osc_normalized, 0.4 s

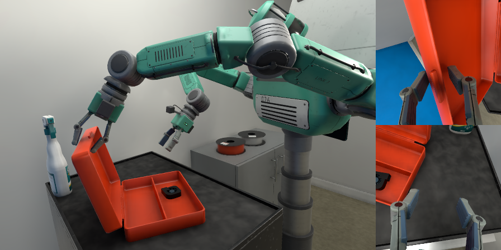R 548 -86 1073, 69 10 -72, 14 -99 -1, 65. L 791 129 1178, 57 0 -82, -82 0 -57, 35. Base. Camera 700 732 1340, -28 -93 -23, -95 30 -6

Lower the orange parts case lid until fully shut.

[-0.011, -0.093, 0.007, 0.000, 0.000, 0.000, -0.12, 0.000, -0.005, 0.000, 0.000, 0.000, 0.000, 0.40, 0.000, 0.000, 0.000]
